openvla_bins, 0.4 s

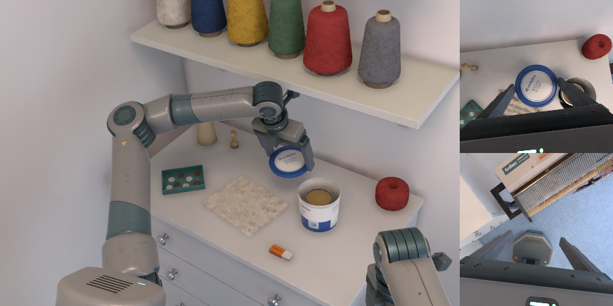R 291 356 1029, 10 78 62, 21 59 -78, 128. L 163 14 1518, 29 54 79, 81 30 -50, 116. Camera 1113, -10 -78 -62

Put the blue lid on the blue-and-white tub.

128 128 128 128 128 128 255 162 164 86 123 130 136 226
